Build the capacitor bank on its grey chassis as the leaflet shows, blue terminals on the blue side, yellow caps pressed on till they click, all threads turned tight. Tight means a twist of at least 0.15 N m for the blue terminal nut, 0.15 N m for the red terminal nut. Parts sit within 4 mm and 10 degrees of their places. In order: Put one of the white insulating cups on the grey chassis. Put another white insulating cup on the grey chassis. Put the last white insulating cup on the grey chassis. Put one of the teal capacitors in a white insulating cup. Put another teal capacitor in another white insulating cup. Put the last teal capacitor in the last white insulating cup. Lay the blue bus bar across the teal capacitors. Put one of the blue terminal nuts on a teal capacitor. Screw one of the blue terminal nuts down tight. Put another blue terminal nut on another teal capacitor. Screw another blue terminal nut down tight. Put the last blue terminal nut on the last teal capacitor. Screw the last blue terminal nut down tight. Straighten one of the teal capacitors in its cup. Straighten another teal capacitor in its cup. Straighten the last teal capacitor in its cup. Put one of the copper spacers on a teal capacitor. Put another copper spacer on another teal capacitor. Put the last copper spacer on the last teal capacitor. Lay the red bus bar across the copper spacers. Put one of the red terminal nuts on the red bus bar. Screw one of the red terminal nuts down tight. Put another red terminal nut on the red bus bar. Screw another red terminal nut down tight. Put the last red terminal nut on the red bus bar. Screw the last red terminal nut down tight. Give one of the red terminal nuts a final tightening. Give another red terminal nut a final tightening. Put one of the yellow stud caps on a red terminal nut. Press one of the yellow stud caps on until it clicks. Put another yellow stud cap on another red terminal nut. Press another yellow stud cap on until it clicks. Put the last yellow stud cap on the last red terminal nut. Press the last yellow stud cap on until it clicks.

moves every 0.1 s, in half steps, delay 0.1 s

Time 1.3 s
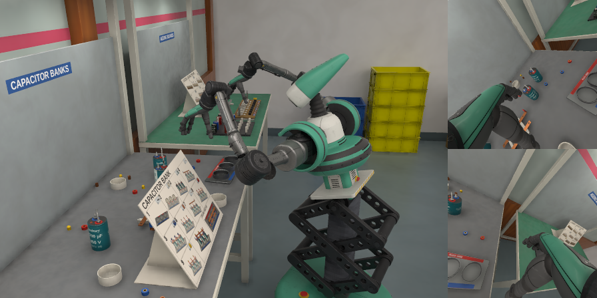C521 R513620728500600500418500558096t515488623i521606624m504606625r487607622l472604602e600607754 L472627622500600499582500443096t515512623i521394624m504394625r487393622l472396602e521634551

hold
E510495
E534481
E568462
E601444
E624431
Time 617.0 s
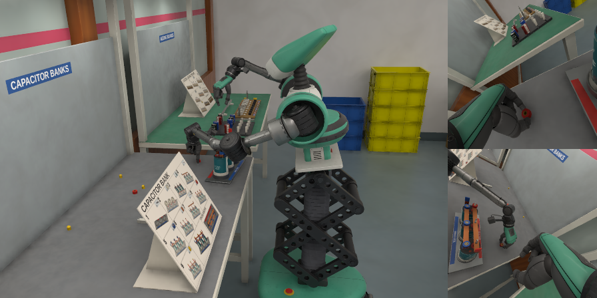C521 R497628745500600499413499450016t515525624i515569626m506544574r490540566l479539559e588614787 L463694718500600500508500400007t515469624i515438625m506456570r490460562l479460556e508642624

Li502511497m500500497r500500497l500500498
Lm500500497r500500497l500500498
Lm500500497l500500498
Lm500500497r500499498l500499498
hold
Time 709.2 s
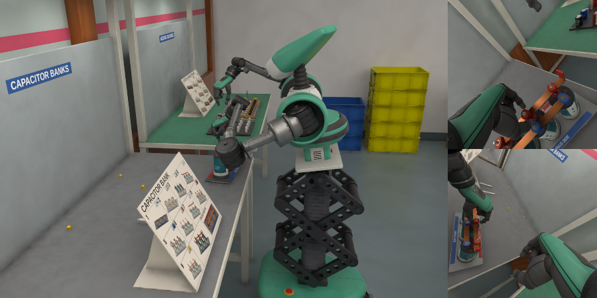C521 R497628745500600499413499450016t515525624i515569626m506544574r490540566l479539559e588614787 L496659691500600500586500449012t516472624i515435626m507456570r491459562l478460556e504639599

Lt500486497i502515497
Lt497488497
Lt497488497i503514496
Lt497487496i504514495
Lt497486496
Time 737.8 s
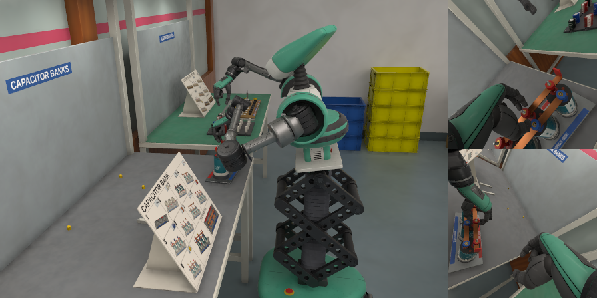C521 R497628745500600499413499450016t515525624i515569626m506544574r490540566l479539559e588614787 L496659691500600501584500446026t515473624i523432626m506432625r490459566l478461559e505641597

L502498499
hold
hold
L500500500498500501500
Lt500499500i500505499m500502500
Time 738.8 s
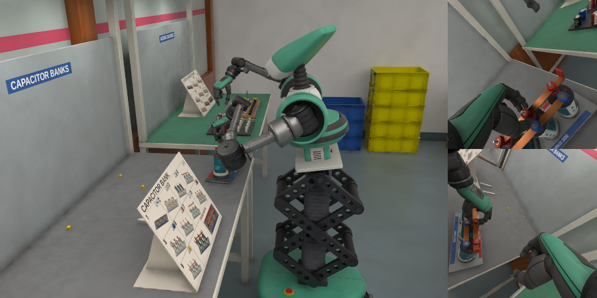C521 R497628745500600499413499450016t515525624i515569626m506544574r490540566l479539559e588614787 L496659691500600500586500449019t515470625i524436626m507437626r490459566l478461560e505641599

Lt500494500
L500500500500498500500t500494500
Lt500495498i500503499m500503499
Lt501485494i499508498m499509497r500500498l501499498
Lt503476489i498513496m499513494r500500497
Lt503473488i498513496m499514494r500500497l501500497
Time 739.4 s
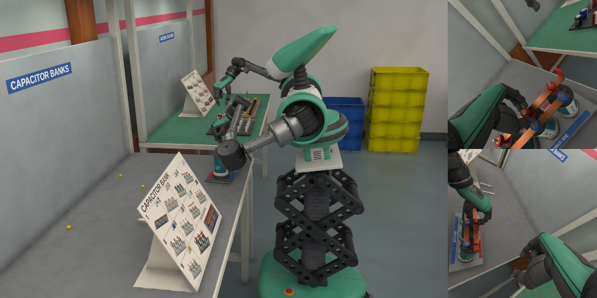C521 R497628745500600499413499450016t515525624i515569626m506544574r490540566l479539559e588614787 L497659691500600500586500449014t515465624i524436625m506436625r490459565l479461558e505641599

Lr500500497l500500498
Lr500500497l500500498
Lr500500497l500500498
Lr500500497l501499498
hold
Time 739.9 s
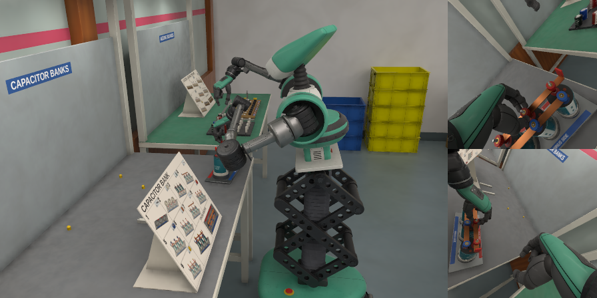C521 R497628745500600499413499450016t515525624i515569626m506544574r490540566l479539559e588614787 L497659691500600500586500449013t515464624i524436625m505437625r490459559l479460554e505641599

Lr500499497l500499498
hold
hold
Lr500499499l500499498
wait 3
L500498500500508500500
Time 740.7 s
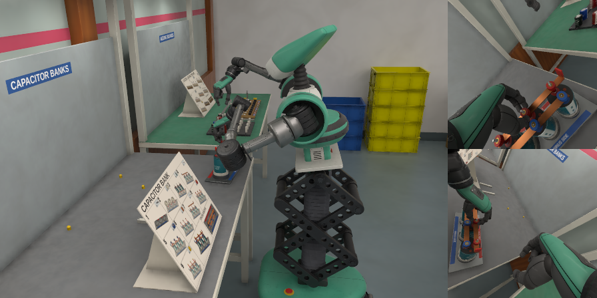C521 R497628745500600499413499450016t515525624i515569626m506544574r490540566l479539559e588614787 L497659691500600500586500449013t515464624i524436625m505437625r490458556l478458551e505641599

L500498500500520500500
L500498500500530500500
L500498500500534500500
L500498500500536500500t502473488i498513495r499499499
L500498500500536500500
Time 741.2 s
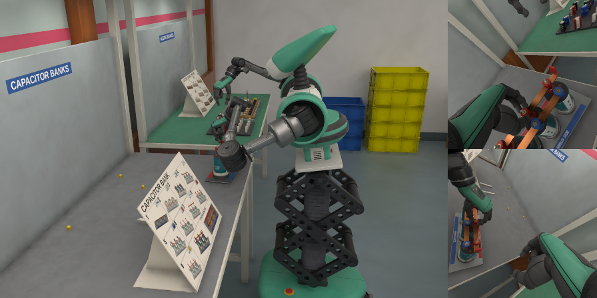C521 R497628745500600499413499450016t515525624i515569626m506544574r490540566l479539559e588614787 L496659691500600500574500433013t517464624i524436625m505438624r490458556l478458551e505641593

L500498500500536500500
L501498502500534500500t498473488i498514495m501510495
L501496502502528499500
Lt495474488m501509496
hold
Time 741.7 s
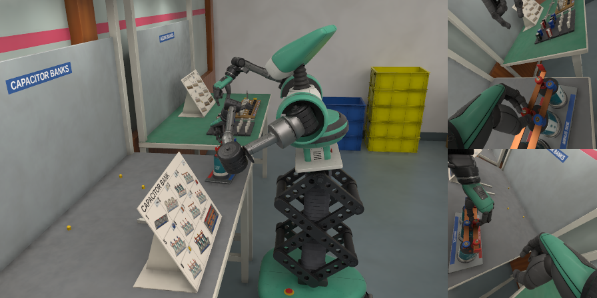C521 R497628745500600499413499450016t515525624i515569626m506544574r490540566l479539559e588614787 L496659690500600500553500415012t521464624i524435625m506439624r490457556l478458551e506640589

hold
L504498502500506500500t493474488
L504498502500514500500
L503498500500520500500
L503498500500522500500
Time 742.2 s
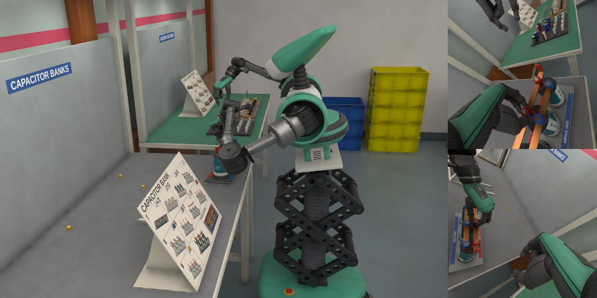C521 R497628745500600499413499450016t515525624i515569626m506544574r490540566l479539559e588614787 L496659690500600500549500413012t520464624i524435625m506439624r490457556l478458551e506640589

L503498500500518500500t492474488
hold
hold
L503498500502502499500t491474488
hold
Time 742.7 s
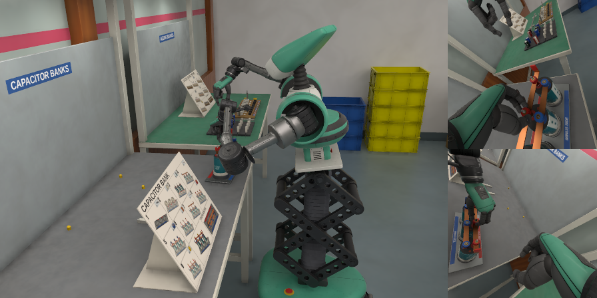C521 R497628745500600499413499450016t515525624i515569626m506544574r490540566l479539559e588614787 L496659690499600500539500408012t520464624i524435625m506438624r490457556l478458551e506640588

hold
Lt494487495i499508498m500505498
Lt501500500i500501500m500501500
Lt500501500i500499500m500499500
Lt500501500i500498500m500498500
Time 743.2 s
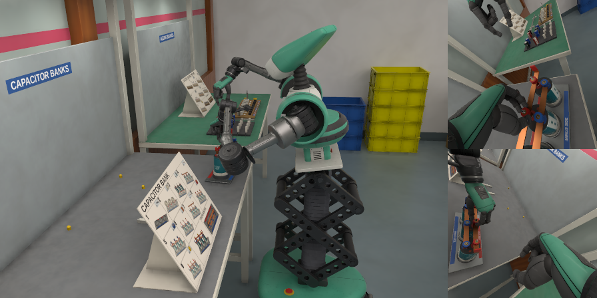C521 R497628745500600499413499450016t515525624i515569626m506544574r490540566l479539559e588614787 L496659690500600501539501408015t520466624i524434625m505438625r490457556l478458551e506640588

Lt499502500i500498500m500498500
Lt500502500i500497500m500498500
L500498500t500502500i500498500m500498500
Li500501500m500498500
Li500503500m500499499
Lt499504500m501500500r500502502l500501502
Lt497504500r500501504l500501503
Lr500501503
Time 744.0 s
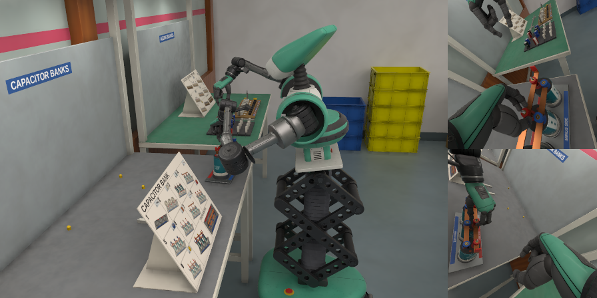C521 R497628745500600499413499450016t515525624i515569626m506544574r490540566l479539559e588614787 L496659690500600500538500408022t519470624i524433625m506433625r490458557l478459552e506640588

Lr500500502
Lt499501500r500500502l500500502
hold
Lr500500502
Ll501500501
L502488499t500501500i500499500m500499500r500501501
L502466499r500501501
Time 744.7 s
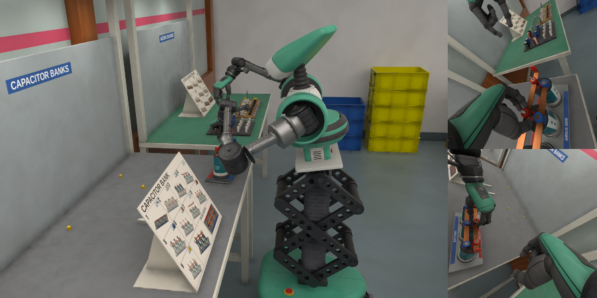C521 R497628745500600499413499450016t515525624i515569626m506544574r490540566l479539559e588614787 L496659690500600500538500408025t516473624i524433625m506433625r490459562l478459555e506640588

L501456502500496500500l500501501
L502466506500488500500r500500502l501501502
L505480514500478500500t499500500l501501503
L507488520500470500500r500500502
L508492525499464498500r500500502
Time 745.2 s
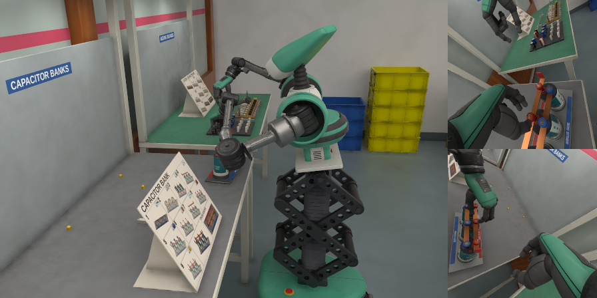C521 R497628745500600499413499450016t515525624i515569626m506544574r490540566l479539559e588614787 L497651693500600501551501414026t516474624i524433625m506432625r490459564l479461558e504637593

L510494523499460498500
L508496525500458500500l500500501
L510498523500460500500
L510500523500460500500
L509500522500460500500e493472546
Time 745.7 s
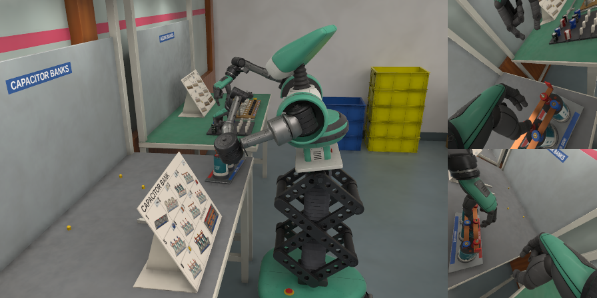C521 R497628745500600499413499450016t515525624i515569626m506544574r490540566l479539559e588614787 L499650698500600500575500434026t515474624i524433625m506432625r490459566l479461560e502636603

L509498522500460500500e486450542
L509498522498460501500e486438542
L509500522499460498500e491440545
L508500525500460500500e496440546
L510500523500460500500e500442548
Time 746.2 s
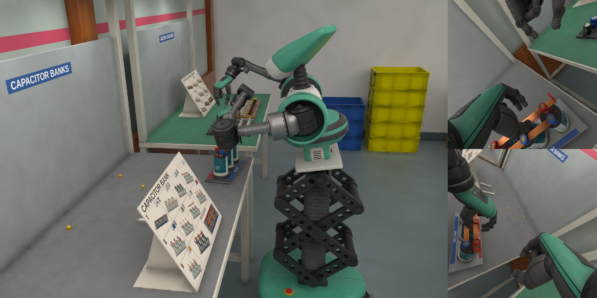C521 R497628745499600499413499450016t515525624i515569626m506544574r490540566l479539559e588614787 L501650704500600500594500465026t515474624i524433625m506432625r490459566l479461560e500625614

L510500523500460500500e505444551
L510500523499460498500e509448553
L510504526499462498500e515456556
L510504523500466500500e515468548
L507504520500474500500e515478538
